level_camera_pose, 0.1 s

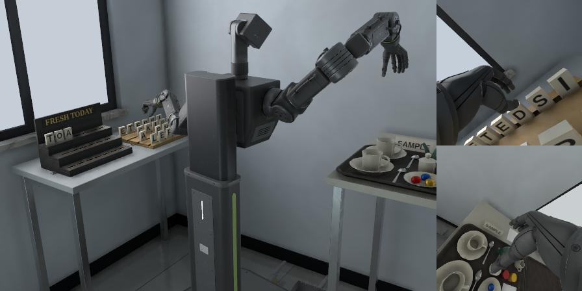R 602 293 1634, 0 100 0, 71 0 71, 81, tips 13 -10 103, 18 89 104, 3 90 105, -11 90 102, -24 88 86. L -404 634 2459, -39 88 27, 71 47 -52, 21, tips 12 -23 104, 20 -56 105, 5 -56 105, -8 -34 55, -18 -33 50. Base. Camera 713, -1 32 95, 100 3 0
R651573659500600500571500571081t500500500i500500500m500500500r500500500l500500500 L399658865461588527571547448021t500500500i500500500m500500500r500500500l500500500 B500500500

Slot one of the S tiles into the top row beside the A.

L403662871462588528571547448021i500501500r500500499
